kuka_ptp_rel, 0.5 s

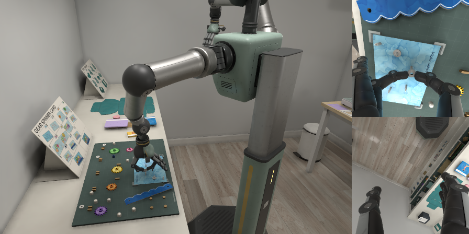R joints -33 147 29 79 -81 47 24, 557 -404 487, 0 0 -100, 0 100 0, 126, tips 0 -75 145, 23 74 147, 0 74 147, -23 74 147. L joints 71 96 -118 121 -47 -18 -13, 229 455 39, -2 -4 -100, 49 87 -5, 10, tips 0 17 129, 23 -92 138, 0 -11 131, -23 -92 138. Torso joints 832. Base. Camera -521 987 744, 65 -63 -42, -69 -72 1

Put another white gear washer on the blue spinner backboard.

L: PTP_REL {A1 -1.28, A2 -1.63, A3 -1.16, A4 -1.46, A5 2.67, A6 -0.28, A7 -0.42}
L: GRIP(0.0)
